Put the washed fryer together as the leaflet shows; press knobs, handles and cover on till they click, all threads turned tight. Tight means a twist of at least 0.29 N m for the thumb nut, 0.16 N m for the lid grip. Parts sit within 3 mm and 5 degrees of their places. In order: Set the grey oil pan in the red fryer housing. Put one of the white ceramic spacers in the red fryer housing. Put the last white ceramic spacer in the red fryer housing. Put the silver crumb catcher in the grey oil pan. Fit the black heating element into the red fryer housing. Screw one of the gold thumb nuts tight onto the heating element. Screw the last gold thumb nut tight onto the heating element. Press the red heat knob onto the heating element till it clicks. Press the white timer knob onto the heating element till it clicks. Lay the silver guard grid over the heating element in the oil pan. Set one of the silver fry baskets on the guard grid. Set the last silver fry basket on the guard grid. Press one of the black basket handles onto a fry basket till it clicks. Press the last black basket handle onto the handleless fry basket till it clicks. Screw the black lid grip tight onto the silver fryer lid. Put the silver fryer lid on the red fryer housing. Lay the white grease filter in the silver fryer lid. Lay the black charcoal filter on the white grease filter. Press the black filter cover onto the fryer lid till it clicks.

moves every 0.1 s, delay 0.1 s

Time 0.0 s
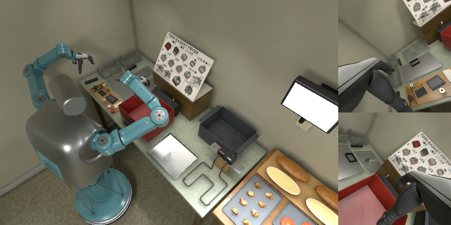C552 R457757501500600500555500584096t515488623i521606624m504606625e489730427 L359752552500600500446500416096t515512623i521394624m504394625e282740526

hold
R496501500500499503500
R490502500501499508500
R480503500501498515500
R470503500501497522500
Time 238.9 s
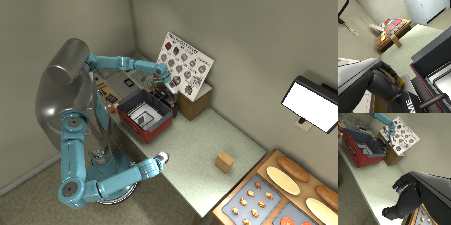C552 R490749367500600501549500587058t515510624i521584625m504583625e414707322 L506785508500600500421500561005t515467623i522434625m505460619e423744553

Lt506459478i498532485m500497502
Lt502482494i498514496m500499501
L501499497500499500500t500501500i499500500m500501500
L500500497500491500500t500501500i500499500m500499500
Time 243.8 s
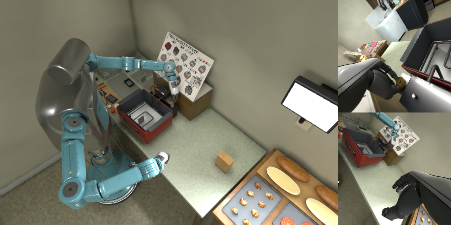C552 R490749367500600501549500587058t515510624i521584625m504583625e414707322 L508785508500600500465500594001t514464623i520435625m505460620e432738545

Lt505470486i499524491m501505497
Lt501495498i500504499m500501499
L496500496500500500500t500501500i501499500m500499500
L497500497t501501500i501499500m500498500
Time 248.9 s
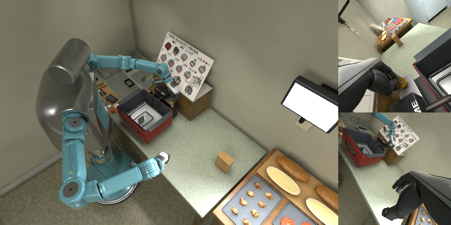C552 R490749367500600501549500587058t515510624i521584625m504583625e414707322 L508785509501600500421501561000t515445616i521443625m504456622e424743554

Lm501513492
Lt506479485i498532483m501510494
Lt503497498i499516492m500496499
L491501495500494501500t500521507i500496499m499484502
L491501496500483501500t500531509i500490500m499479503
L492502497499476501500i501490500
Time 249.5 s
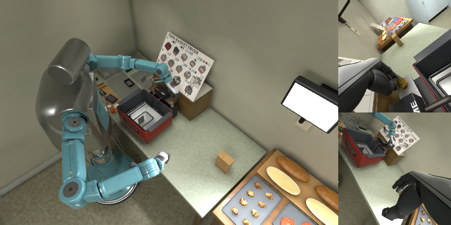C552 R490749367500600501549500587058t515510624i521584625m504583625e414707322 L508784508501600500419501558000t516444615i521440625m504453622e424743554

L495505500500473501500t499533508i500492500m500487502
L497507501500479502500t501530506i500497500
L497508501500489502500t501531505
Lt501529504i500502500
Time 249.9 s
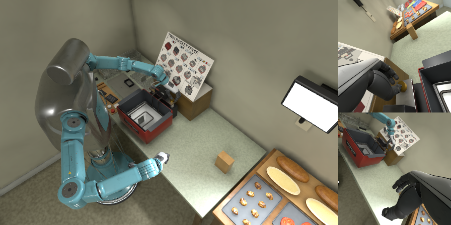C552 R490749367500600501549499587058t515510624i521584625m504583625e414707322 L507782507501600500404501528017t515463621i521430625m504433625e422745554

Lt502528503
Lt503527503i500501500
L499501501t500495500i500505500m500505500
L497501501t498488499
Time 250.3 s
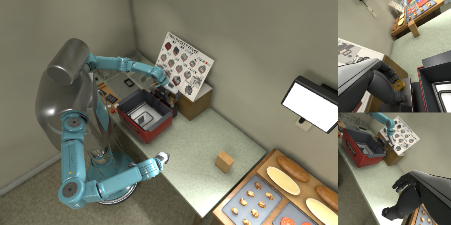C552 R490749367500600501549500587058t515510624i521584625m504583625e414707322 L506785507500600500403500525040t517488625i521432625m504432625e422746553

L497500501500501499500t498487499i500505500m500505500
L499500500500503499500t499491499i500501500m500505500
L500500500500509500500t500494500m500505500
L500500500500517500500t500495500m500505500
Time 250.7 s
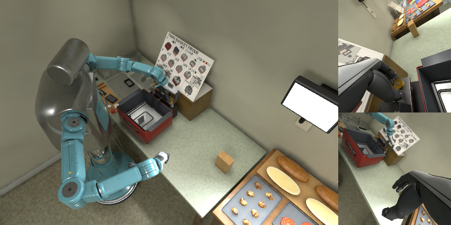C552 R490749367500600501549500587058t515510624i521584625m504583625e414707322 L505785508500600500404500526025t515476625i521433626m504438625e422746554

L500500500500520500500t500495500m500506500
L500500499500517500500t500494500m500501500
L500500499500515500500t500490497i500510497m501503498
L500500499500515500500t503471488i499524491m501509494
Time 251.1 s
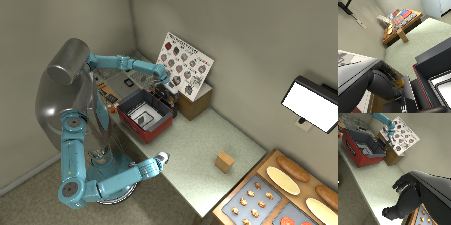C552 R490749367500600501549500587058t515510624i521584625m504583625e414707322 L506785508500600500413500549019t516471625i521432626m504443626e422744555

L500500499500511500500t506456475i498535484m501516491
L500499498500505500500t506453471i498537481m501516491
Li498538481m501513494
Li497539480m502508497
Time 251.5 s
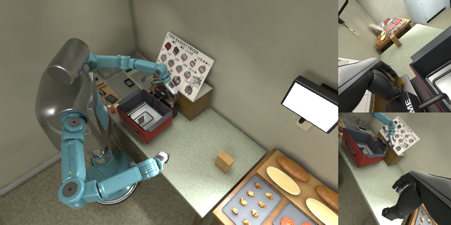C552 R490749367500600501549500587058t515510624i521584625m504583625e414707322 L506785508500600500421500562010t516467624i522434626m503450621e423743555

Lm502506498
L500499497500509500500m502506497
L500499496500524501500
L500499496500526500500
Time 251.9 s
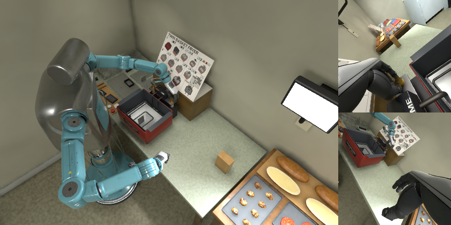C552 R490749368500600501549500587058t515510624i521584625m504583625e414707322 L506785508501600500424500565009t517466623i522433626m504451622e424743554

L500499496499515500500
Li498541479m501504498
hold
hold
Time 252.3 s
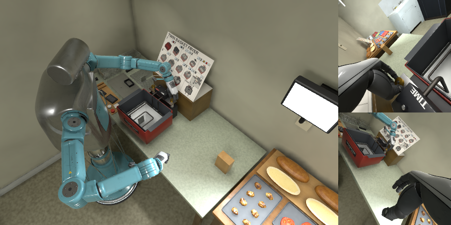C552 R490749368500600501549500587058t515510624i521584625m504583625e414707322 L506785508500600500441501581009t519466623i521433626m504452622e427741552

L499499495500510500500
L499499495500519500500
L499499495500515501500t502455472i498541478m500502499
L498499495m500499500
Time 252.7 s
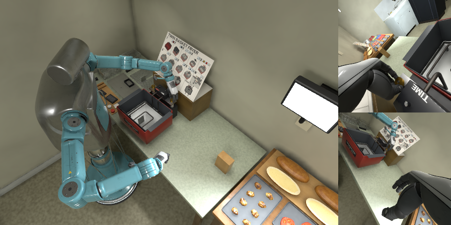C552 R490749368500600501549500587058t515510624i521584625m504583625e414707322 L506785508501600499452501588008t520466623i521433626m505454621e429740550

hold
hold
Lt498475489i499523492
Lt500501500i500501500m500500501
Li500499500m500499500
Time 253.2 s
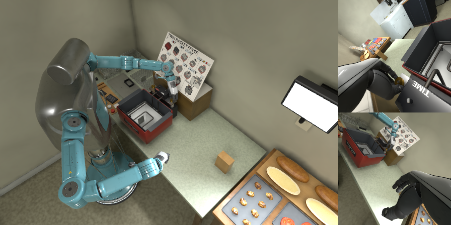C552 R490749368500600501549500587058t515510624i521584625m504583625e414707322 L506785508500600499456501590008t520467623i520432626m505454620e430739549

Lt500501500i501498500m500498501
Lt499500500i501498500m500496501
L498499496500501500500t499501500i500498500m500495501
Lt497507500i500493499m500480503
Lt495508500i500495499m500477504
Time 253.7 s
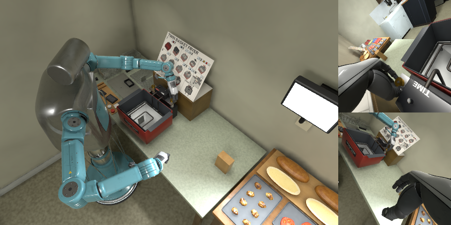C552 R490749368500600501549500587058t515510624i521584625m504583625e414707322 L506785508500600500456501590013t520470624i521429626m505454620e430739548

Lt496506500i501498499m500473505
L497503496t497502500i501502500m500473505
L500500500t499499500i500504500m500492502
L500498501i500505500m500503501
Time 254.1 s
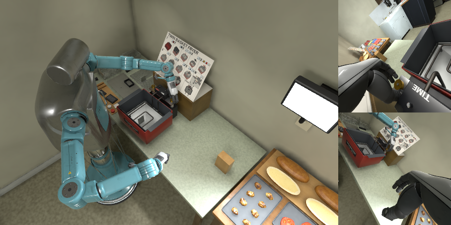C552 R490749367500600501549500587058t515510624i521584625m504583625e414707322 L506785507500600499457501590035t516477624i521426625m505427624e430739548

L500492501m500508500
L500486500501500500500
L500479500e503488505
L500471500
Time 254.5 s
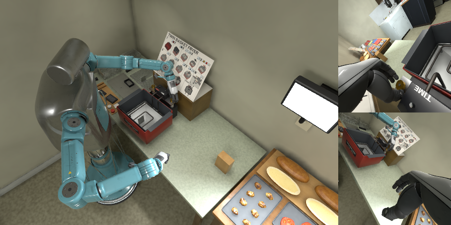C552 R490749367500600501549500587058t515510624i521584625m504583625e414707322 L506782507500600500457500590030t516476624i521431625m505430625e430738549

L500473500
L500486500
hold
hold
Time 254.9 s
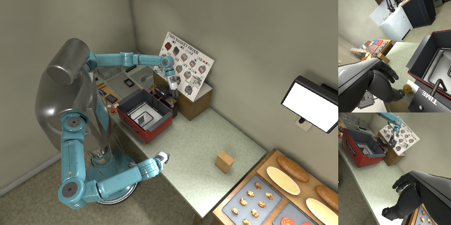C552 R490749367500600501549500587058t515510624i521584625m504583625e414707322 L506772507500600500457500590030t516476624i521431625m505430625e431734551

hold
L500485500t499506500i500494500m500495500
L500473500
L500479500
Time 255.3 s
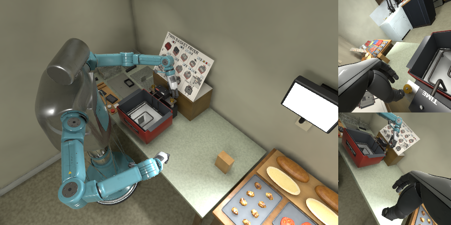C552 R490749367500600501549500587058t515510624i521584625m504583625e414707322 L506770507500600500457500590032t516476624i521430625m505429625e431733551

L500493500
hold
hold
B499500501
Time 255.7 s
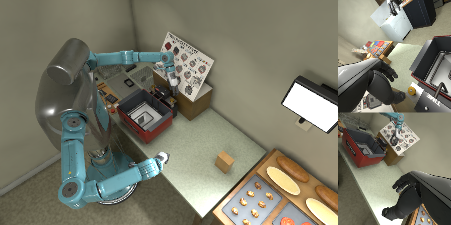C552 R490749367500600501549500587058t515510624i521584625m504583625e414707322 L506765507500600500457500590041t515481624i521425625m505425625e432730551

B492500510
B479500527
B466500544
B457499556
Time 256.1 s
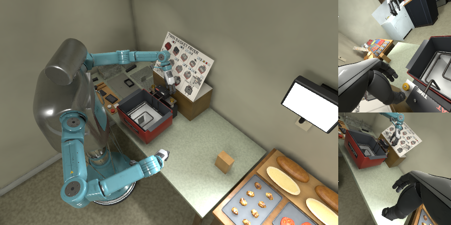C552 R489750373499600501544500590058t515510624i521584625m504583625e415707323 L498765513500600500452500588041t515481624i521425625m505425625e425730552

L497499500 B453499560
B456499556
B464500545
B477500530
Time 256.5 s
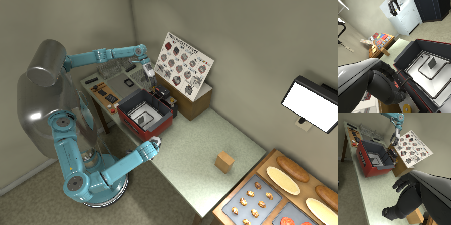C552 R481749389500600501528500596058t515510624i521584625m504583625e418707327 L465765529500600500438500578041t515481624i521425625m505425625e387731556

hold
hold
hold
hold
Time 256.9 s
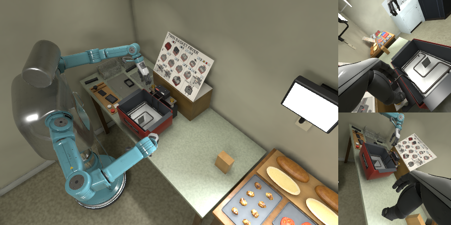C552 R480749393500600500525500597058t515510624i521584625m504583625e418707329 L459765532500600500435500576041t515481624i521425625m505425625e376731555

hold
hold
hold
hold
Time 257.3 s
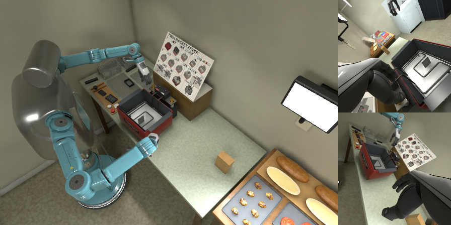C552 R480749393500600501525500597058t515510624i521584625m504583625e418707329 L459765532500600500435500576041t515481624i521425625m505425625e377730555

hold
L492501498500497500500
L482503496500493500500
L468506493500488500500
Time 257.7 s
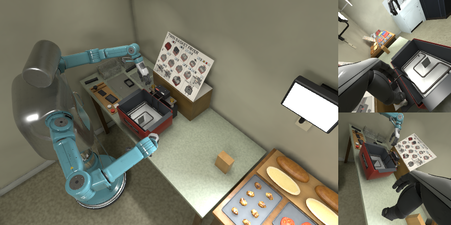C552 R480749392500600501525500597058t515510624i521584625m504583625e418707329 L457765531500600501433500574041t515481624i521425625m505425625e375731556

L456507491500484500500
L449508489499482500500
L448509487499481500500
L449512486499481500500
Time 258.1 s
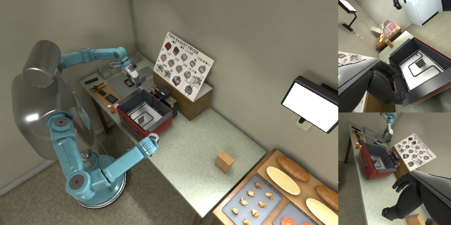C552 R480749393500600501525499597058t515510624i521584625m504583625e418707329 L438768527501600501417500556041t515481624i521425625m505425625e357737565

L450515487499482501500
L451518488499487501500
L452521488499492500500
L453525488
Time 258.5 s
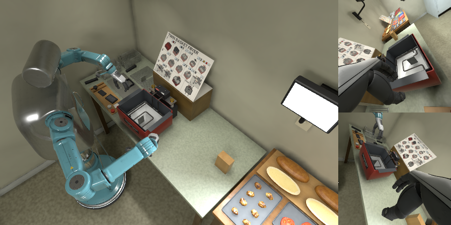C552 R480749392500600501525499597058t515510624i521584625m504583625e418707329 L417775522501600500407501536041t515481624i521425625m505425625e337740570

L456529489500499501500
L461534491
L467540492
L476546494
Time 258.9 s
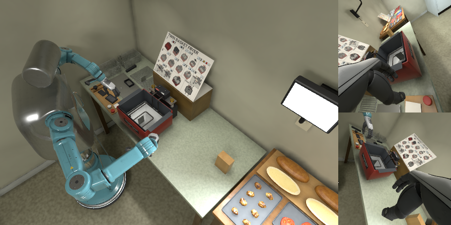C552 R480749392500600501525499597058t515510624i521584625m504583625e418707329 L399788518500600500406500534041t515481624i521425625m505425625e320739571

L484550496
L492552498
L496549499e499516491
L499531500e501510495
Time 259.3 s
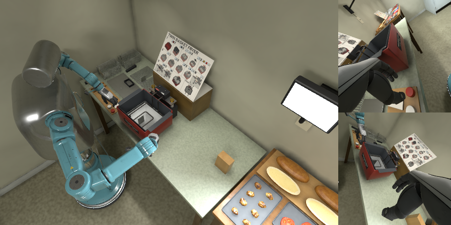C552 R480749392500600501525500597058t515510624i521584625m504583625e418707329 L393810517500600500406500534041t515481624i521425625m505425625e313744567

hold
hold
hold
hold
hold
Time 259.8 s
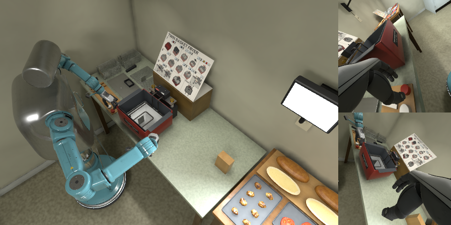C552 R480749392500600501525500597058t515510624i521584625m504583625e418707329 L393815517500600500406500534041t515481624i521425625m505425625e314747566

L501500501
hold
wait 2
L500504500
L500509500
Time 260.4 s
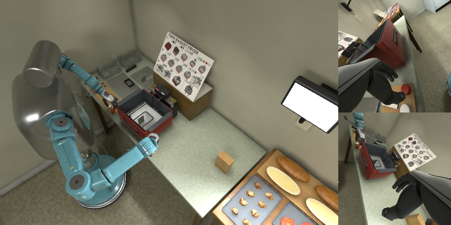C552 R480749392500600501525500597058t515510624i521584625m504583625e418707329 L393815517500600500406500534041t515481624i521425625m505425625e314747566

L500517499
L500523499
L499523500
L500517500
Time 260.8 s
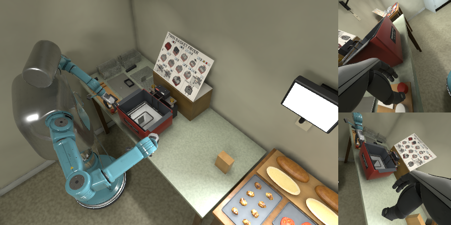C552 R480749392500600501525500597058t515510624i521584625m504583625e418707329 L393821517500600500406500534041t515481624i521425625m505425625e314750564

L500510500
hold
hold
hold
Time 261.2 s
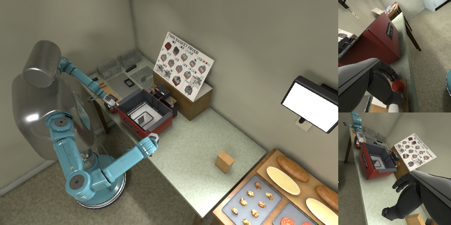C552 R480749392500600501525500597058t515510624i521584625m504583625e418707329 L393826517500600500406500534041t515481624i521425625m505425625e314752562

Lt500495500i500505500m500505500
Lt500489500i500511500m500510500
Lt500497500i500501500m499500500
Lt501492499i500504499m500501500
Lt500499500i500503500m500503500
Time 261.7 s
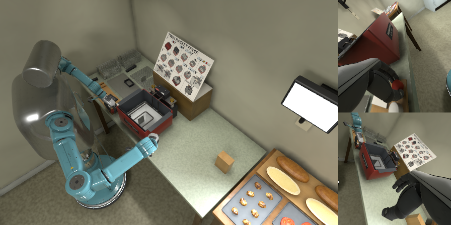C552 R480749392500600501525500597058t515510624i521584625m504583625e418707329 L393826517500600500406500534027t515474624i521432625m504431625e314752562

Lt500497500i500504500m500504500
Lt500503500i500498500m500504500
Lt500498500i500501500m500499500
Lt501491498i500505499m500501499
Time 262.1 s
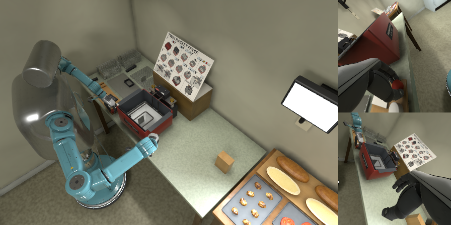C552 R480749392500600501525500597058t515510624i521584625m504583625e418707329 L393826517500600500406500534026t515474624i521433625m504433625e314752562

Lt501487497i499509498m500503499
L500499500t501491498i499506499
L500497500i499507498m500504499
L500491500
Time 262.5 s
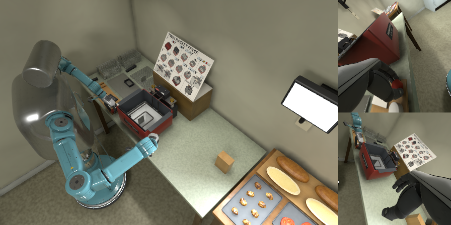C552 R480749392500600501525500597058t515510624i521584625m504583625e418707329 L393826517500600500406500534023t515471624i521433625m504433625e314752562

L500483500
L500477500t501491498i500506499
L500473500
L500477500
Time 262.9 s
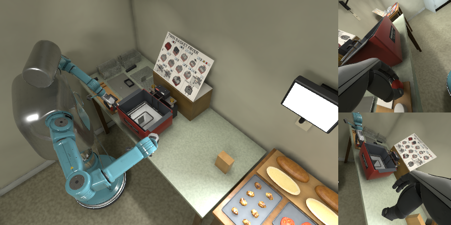C552 R480749392500600501525500597058t515510624i521584625m504583625e418707329 L393820517500600500406500534023t515472624i521434625m504433625e314749564

L500488501
hold
hold
hold
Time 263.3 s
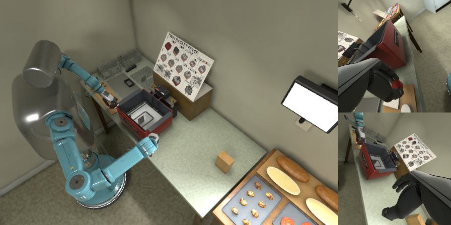C552 R480749393500600501525500597058t515510624i521584625m504583625e418707329 L393814517500600500406500534023t515472624i521434625m504433625e313747566

hold
hold
L500500499
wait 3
L501493501
L503483501
L506468503
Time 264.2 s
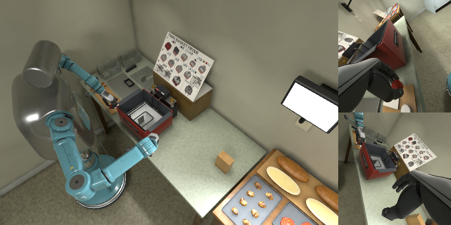C552 R480749393500600501525500597058t515510624i521584625m504583625e418707329 L393813517500600500406500534023t515472624i521434625m504433625e314746566

L509457504499499500500
L515452505499498500500
L520453506500498500500t500491498i500506498
L528458508500497500500
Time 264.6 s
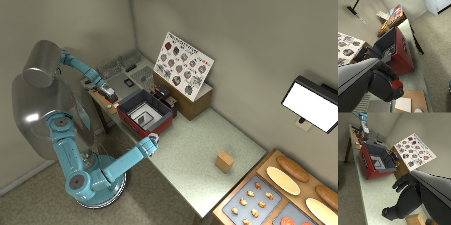C552 R480749392500600501525500597058t515510624i521584625m504583625e418707329 L398796518500600499405500533023t515472624i521434625m504433625e316741570

L535465511500496500500
L542474514500495500500
L546480515500495500500
L548485515499495500500e540502495
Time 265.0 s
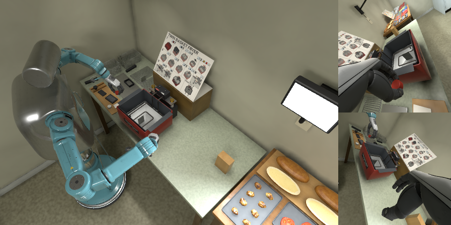C552 R480749392500600500525500597058t515510624i521584625m504583625e418707329 L412781523500600500404500527023t515472624i521434625m504433625e329741570

L549487514499494500500
L549489514500494500500t501490497i499507498
L550489513501494499500t501488497i499508498m500504499
L551489510501495499500t501486497i499509498
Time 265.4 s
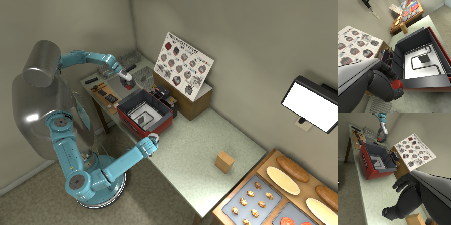C552 R480749393500600500525500597058t515510624i521584625m504583625e418707329 L432775529499600498402500519023t514472624i521434625m504433625e346742567

L551488507500495499500
L551489504500494499500t501486496m500505498
L552491502500494499500i500510497
L552493498500494499500
